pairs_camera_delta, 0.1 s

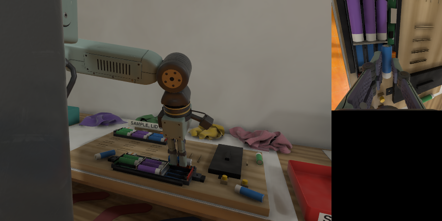R 39 124 614, 8 84 53, 33 -53 78, 17. Base. Camera 316, 5 -98 -20

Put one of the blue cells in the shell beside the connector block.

position x=+0 y=+3 z=+0 grip=-8 | base forward=+0 left=+0 turn_left=+0.0
